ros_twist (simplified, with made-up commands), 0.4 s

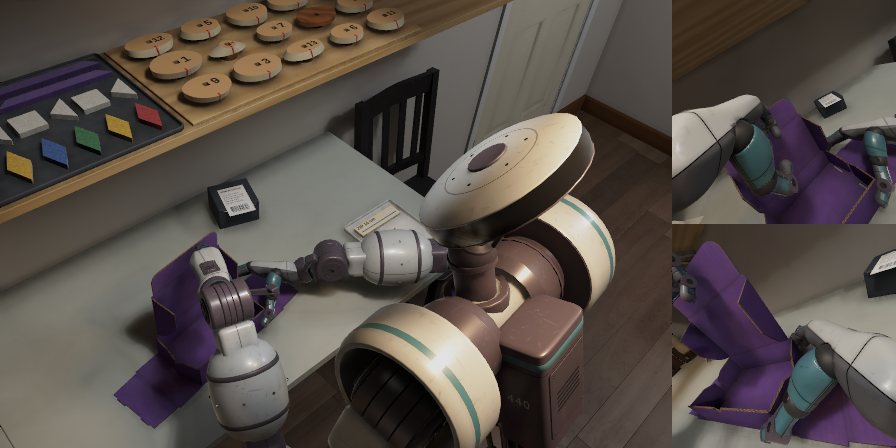R 626 34 838, -6 88 -46, 100 8 1, 119, tips 22 -22 146, 30 136 147, 7 136 152. L 616 121 1002, 35 -17 -92, -88 28 -39, 27, tips 24 -25 133, 24 -92 136, 9 -54 93. Base. Camera -151 662 2087, 45 -56 -69, -73 -67 7

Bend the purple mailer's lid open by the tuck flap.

right_twist: {linear: {x: 0.000, y: 0.000, z: 0.000}, angular: {x: 0.00, y: 0.00, z: 0.00}}
right_gripper: {position: 0.119}
right_thumb: {thumb_x: 0.000, thumb_y: 0.000, thumb_z: 0.000}
right_index: {index_x: 0.000, index_y: 0.000, index_z: 0.000}
right_middle: {middle_x: 0.000, middle_y: 0.000, middle_z: 0.000}
left_twist: {linear: {x: 0.097, y: 0.000, z: 0.128}, angular: {x: -0.52, y: -0.09, z: 0.61}}
left_gripper: {position: 0.023}
left_thumb: {thumb_x: 0.001, thumb_y: 0.003, thumb_z: 0.001}
left_index: {index_x: 0.003, index_y: 0.004, index_z: 0.001}
left_middle: {middle_x: 0.000, middle_y: 0.000, middle_z: 0.000}
cmd_vel: {linear: {x: 0.000, y: 0.000}, angular: {z: 0.000}}
